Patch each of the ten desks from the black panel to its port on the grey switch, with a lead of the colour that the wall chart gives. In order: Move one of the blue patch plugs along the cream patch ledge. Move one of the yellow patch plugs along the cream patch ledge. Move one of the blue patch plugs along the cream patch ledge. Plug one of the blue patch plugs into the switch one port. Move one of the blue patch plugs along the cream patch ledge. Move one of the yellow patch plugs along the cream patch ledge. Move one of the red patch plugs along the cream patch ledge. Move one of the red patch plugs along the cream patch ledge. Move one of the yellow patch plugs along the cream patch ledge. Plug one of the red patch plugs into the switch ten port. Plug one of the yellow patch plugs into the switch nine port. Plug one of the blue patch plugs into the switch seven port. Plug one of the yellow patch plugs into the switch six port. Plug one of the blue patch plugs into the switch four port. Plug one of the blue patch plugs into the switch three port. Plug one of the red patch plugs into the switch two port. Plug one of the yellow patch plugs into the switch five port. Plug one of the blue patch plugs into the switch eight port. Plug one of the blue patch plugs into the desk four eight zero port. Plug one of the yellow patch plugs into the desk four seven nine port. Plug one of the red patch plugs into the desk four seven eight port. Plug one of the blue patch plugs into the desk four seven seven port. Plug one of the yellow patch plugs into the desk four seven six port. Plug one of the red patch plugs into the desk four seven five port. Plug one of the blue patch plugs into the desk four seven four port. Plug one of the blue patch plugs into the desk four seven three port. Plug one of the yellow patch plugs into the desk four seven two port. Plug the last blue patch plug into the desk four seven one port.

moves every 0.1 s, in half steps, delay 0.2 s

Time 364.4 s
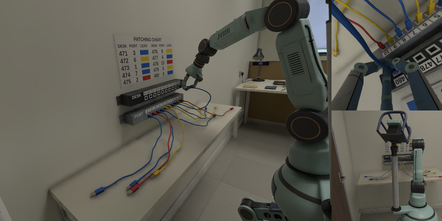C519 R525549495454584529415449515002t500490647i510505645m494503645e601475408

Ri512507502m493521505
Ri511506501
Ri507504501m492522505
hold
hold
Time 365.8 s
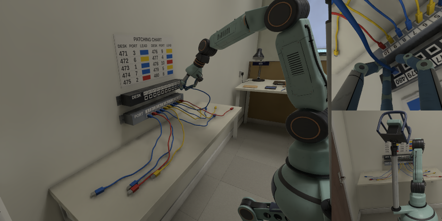C519 R526549495455584528415449515015t500491647i525515646m493505646e601474408

R502448460500484500500m500499500
R486474431501474497500m504487497
R476492414500468496500m505486497
R471500408500464496500
R469506407500462496500
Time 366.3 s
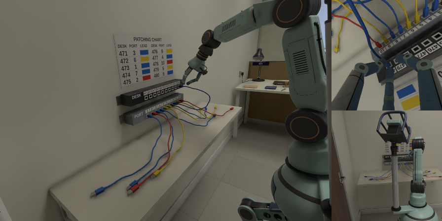C519 R527540487453585524414450506020t500492647i525515646m489513649e606472401

R469512407498462496500
R468520409499464498500
R465526408501462497500
R464532411501462497500
R464538411501462497500
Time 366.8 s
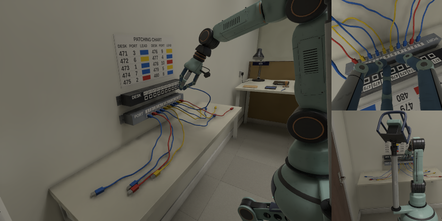C519 R519542461450586508415453476015t500492647i525515646m492505647e610471396

R465540413501462497500
R465540413501462497500
R463538414501464497500
R462540412501464497500
R462540412499462498500
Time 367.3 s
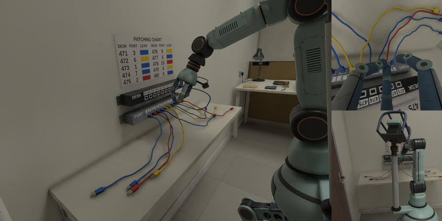C519 R508553433453588491429457444015t500492647i525515646m492505647e608471397

R462538412500462500500
R462538412502464499500
R463540409502462499500
R461540410502462499500
R461540410502464499500
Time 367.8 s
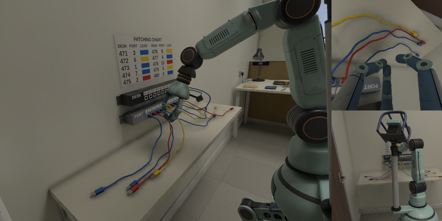C519 R499563411460589479449460424015t500492647i525515646m492505647e601473400

R463540409503464501500
R463540409503462501500
R467542418502466499500
R472546434500474500500
R484544461501484502500
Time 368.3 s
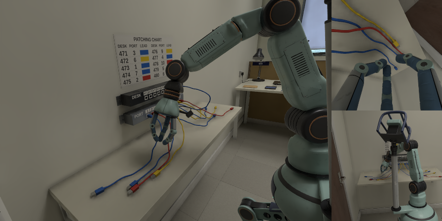C519 R490574385470590470479463410015t500492647i525515646m492505647e586478399

R494538487
R500520500
hold
hold
R500500500
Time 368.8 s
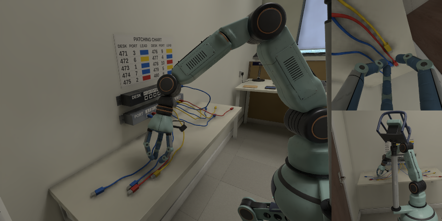C519 R486584376474591467491464407015t500492647i525515646m492505647e577482398

R500502500
R500510500
R498520501499502498500
R497534499
R496544500
R496540502502502499500
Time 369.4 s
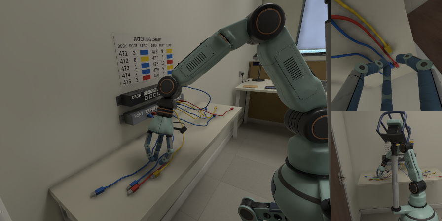C519 R486586376474591467490464407015t500492647i525515646m492505647e576483398

R497530503
R497520503
R496514502
R498508501
R498504501i501500500
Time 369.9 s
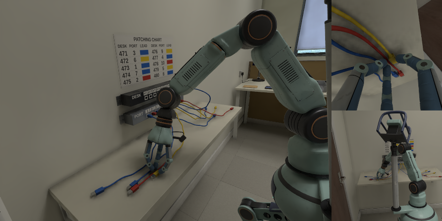C519 R485595376475591468489464407015t500492647i525515646m492505647e571486398

hold
hold
Rt500498501
hold
Rt500497501i492495500
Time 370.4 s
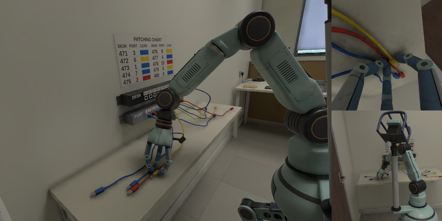C519 R485596376474591468489464407015t500493646i526515647m493505647e570487398

Rt500496501i489494499
Rt500496502i483491494
Ri483490492
Ri484490491m502499499
Rt500499502i485489491m503500499
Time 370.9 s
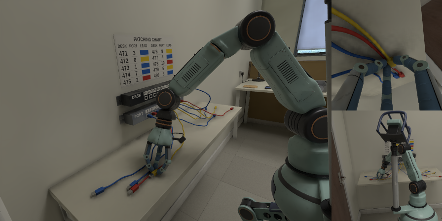C519 R485596376474591468489464407010t500491646i519511646m492504647e570487398

Rt500500501i485488490m505501498
Rt500502500m507502498
Rt500503498m508502497
Rt500504497m509502497
hold
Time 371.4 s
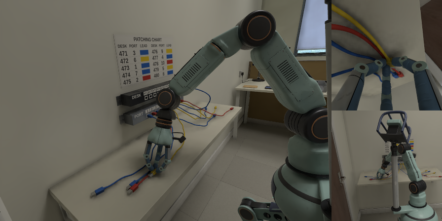C519 R485596376474591468489464407009t500491648i516511645m492504647e570487398

hold
hold
R500500500
R500494500
R500480500t500503499m501501499
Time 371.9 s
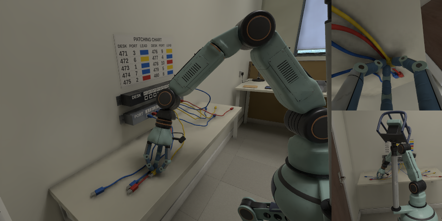C519 R485596376474591468489464407008t500491647i516510645m493504647e570487398

R501466502t500505498
R507456510500504500500t500508497m502502499
R517450523501508502500t500510496m503504500
R535454543501516502500t500512495m505505500
R550460561502524504500t500513494m506505500
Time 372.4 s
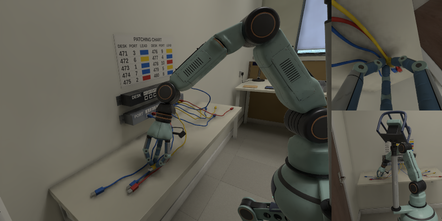C519 R485589377474591468488464407009t500490648i515509644m491503646e574484398

R559464572504526505500
R561466571506526504500
R560466574505528502500
R560466574505528502500t500499499m501497498
R560466574506528504500m501496497
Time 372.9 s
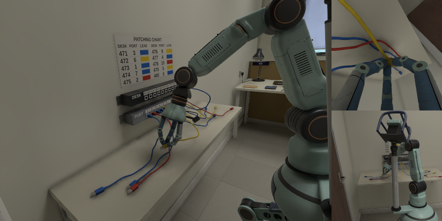C519 R498578394464590477471465411008t500493647i516511645m493506648e594475400

R559466572506528504500t500500497m502496496
R560466574507528501500t500505496m504500497
R560466574507528501500t500510495m507504498
R559466572507528501500t500514495m509508499
R559466572506528499500
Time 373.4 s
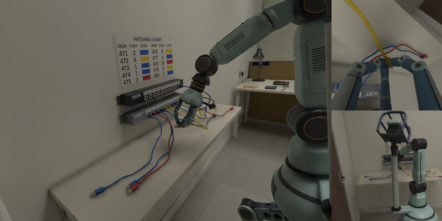C519 R514568415456590492449468420010t500487647i514508644m490500645e613470395

R560466574506528499500
R558464575507528501500t500502500m502501501
R557464573509528500500t500502500m503500501
R557462573508528499500t500503499
R553458573508528499500t500507497m505502500
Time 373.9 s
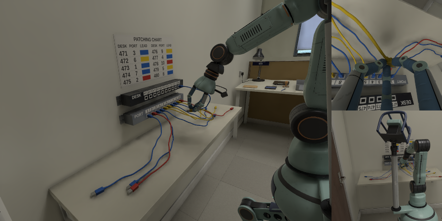C519 R530559435455589508431470434009t500491647i516510644m492504647e625469386

R548452573508530499500t500510495m506503499
R539448572508530499500t500512493m506505497
R526446572508530499500
R502452572508530499500
R478462572507528497500t500501499m501500499
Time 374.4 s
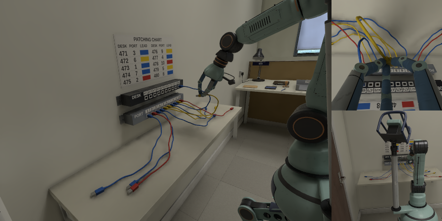C519 R544547455459588525416474453008t500490648i516510644m493503648e627469378

R454470573507530497500m502499499
R441478573508530499500t500503499
R437484568508526499500t500507498m505502499
R439492563506524499500t500511496m507504499
R450506549504520500500t500514494m509506498
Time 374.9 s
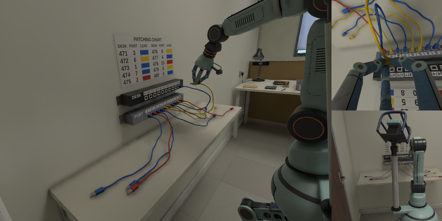C519 R537537475470586540405478477009t500488648i515509644m491502647e617469389

R462520537504514500500
R473532523504506500500
R481540515
R489538509t500500499m501499499
R494528505t500500498m501498499
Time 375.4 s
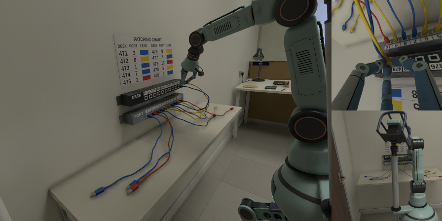C519 R524540487478585547403479491008t500492647i516511644m493505647e604473402

R496514502t500501497m502498498
Rt500506495m504501498
Rt500510494m506505497
Rt500514494m508508498
hold
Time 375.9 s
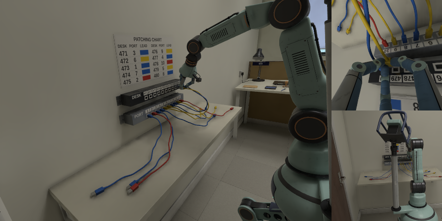C519 R522546489477585548403479491009t500488647i515509644m491501646e601474404

hold
hold
R499500503500498504500
R495500504500496511500
R494498505502496514500t500500501m502499500
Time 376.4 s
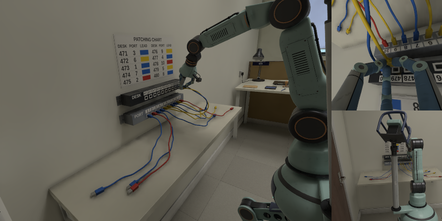C519 R522546489477585548403479491008t500492646i516511644m492504646e601474404

R495498504503496512500m503499500
R496500502501496508500t500502500m504499500
Rt500506498m506502500
Rt500510496m508505499
Rt500513494m509508498
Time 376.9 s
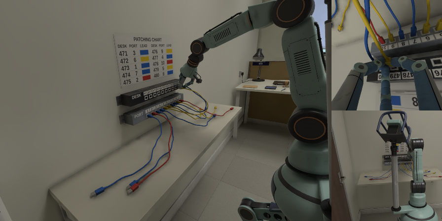C519 R521546490467581548406470487009t500488649i514509644m491501647e603473402

hold
hold
hold
hold
hold
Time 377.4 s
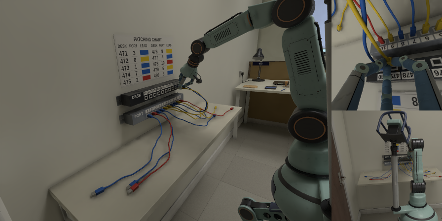C519 R521546490467581548406470487008t500492648i516510644m493505648e603473402

R500498500502506499500
R500498500502510499500
R500498500502512499500
R500498500502512499500
hold
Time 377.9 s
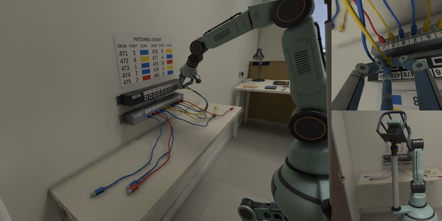C519 R521545490471581551405470493008t500492648i516510644m493505648e603473402

hold
hold
R498502501502500504500
R495502502501500506500
R494500505
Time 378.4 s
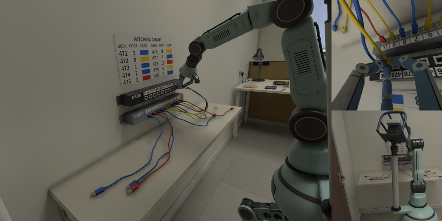C519 R521545490472581552405470495008t500492647i516510644m493505648e602473402

R494500505
R494500505
R494500505
R493502503
R491502504
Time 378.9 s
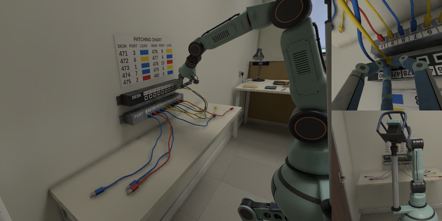C519 R519545491470580552405468495008t500492647i516510644m493505648e602473403

R491500504t500500499m499499499
R491500504t500501498m499499498
R493502503t500503497m498500498
R495502504t500508495m500502498
R501500502t500512494m502504499
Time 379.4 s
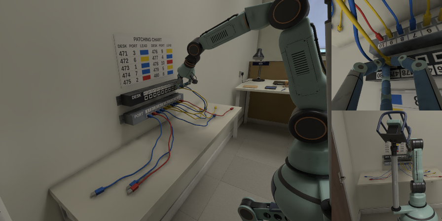C519 R518545491470580552405468495009t500488648i516507644m492502646e601474404

R504500500t500515493m504505500
R504502500
Rt500503500m500497502
Rt500504500m502494501
R500502500t500506499m503491500
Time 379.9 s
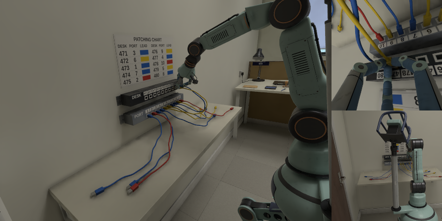C519 R518545491470580552406468495009t500491647i516509644m493507646e601474404

Rt500510496m502491500
R501504502500500500500t500513493m501490499
R499504503t500515490m500490497
R498504505
R494504507500502500500
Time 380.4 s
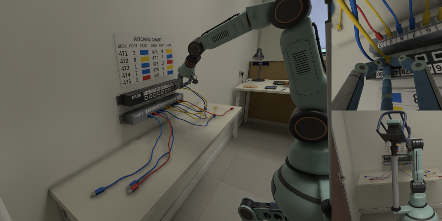C519 R518544491469579553406467494008t500489649i515508644m494504648e602473403

R494504507t500505498m501504498
R493502508t500507498m501505500
Rt500511497
Rt500515495m501504501
R499502503t500518492m502505500
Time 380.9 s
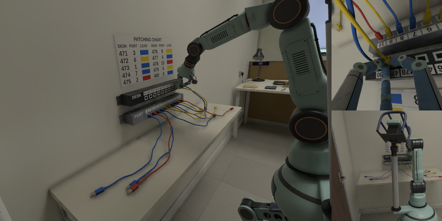C519 R517545492469579553406467495009t500488648i516506643m492502647e601474404

R500502500t500520488m503505499
hold
R498500501
hold
hold
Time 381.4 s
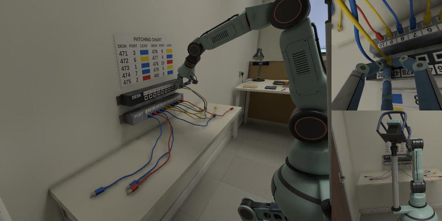C519 R518545491469579553406467495008t500493647i516511644m492506647e601474404

R496500502t500498500i500499499m502497499
Rt500497500i509505499m504495498
Rt500497500i508505498m505493498
Rt500500499i508506498m503497499
Rt500502499i501501502m500501500
Ri496497503m499502500
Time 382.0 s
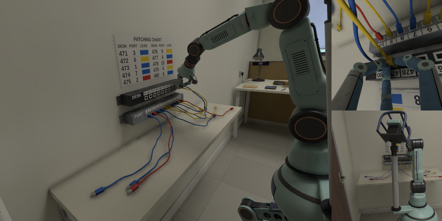C519 R518545492469579553406467495013t500489647i523515642m494502646e601474404

Ri494495503
Rt500502500i496496502
Rt500502500
Rt500503500
Rt500504499
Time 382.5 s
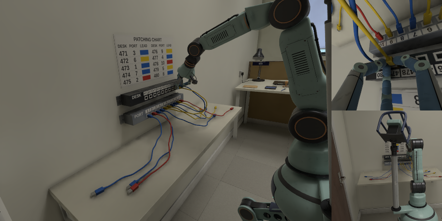C519 R518545491469579553406467495011t500491647i520512646m493504647e601474404

Rt500505499i500500501
R500500500t500505498i499499501
R507500497498500501500t500504497i499499501
R514498492495502504500i498498501
R521502488488504508500t500502497i498497500
R525506487480504509500t500500499i497496498
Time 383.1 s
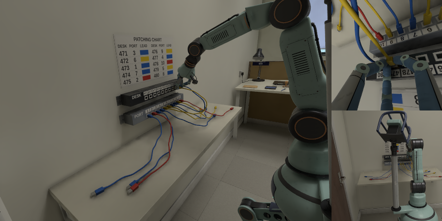C519 R518545491469579552406467495010t500493647i520513647m493505647e602473403

R519510494476502511500t500499501i498497497
R510512498474500510500t500499501i500500499
R504516500474500510500i502502500
R501516502476502511500i502502501
R497516497488504508500
